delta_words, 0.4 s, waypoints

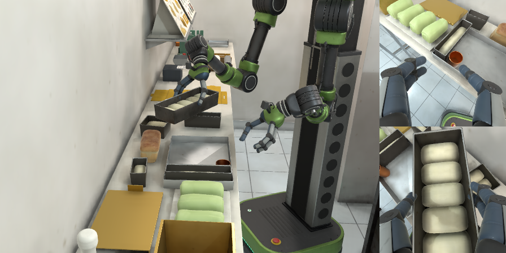R -2 547 1513, -38 81 -44, -75 0 66, 102, tips 0 -61 146, 12 58 147, -12 58 147. L 211 589 1203, -66 65 -39, -51 0 86, 63, tips 0 41 146, 12 -40 147, -12 -39 147. Base. Camera 726, 0 41 91, 100 -1 0

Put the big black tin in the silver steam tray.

R left 10 down 25 near 131 tipnear 1 ccw 28 close 15t500529501i500474500m500473500 L right 0t500500500i500499500m500500500 B500500500
